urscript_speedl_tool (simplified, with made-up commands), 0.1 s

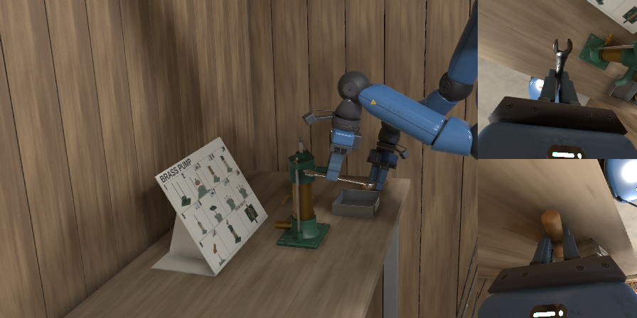R 433 690 1979, -31 93 -21, 56 0 -83, 22. L 201 452 1403, -23 97 11, 13 -8 99, 13. Base. Camera 1497, -2 27 96, 100 6 0

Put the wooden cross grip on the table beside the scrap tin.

right: speedl(in_tool([0.002, -0.002, 0.003, 0.00, 0.00, 0.00]), a=5)
right: rq_move(115)
left: speedl(in_tool([0.000, 0.000, 0.000, 0.00, 0.00, 0.00]), a=5)
left: rq_move(254)
set_base([0.000, 0.000, 0.00])
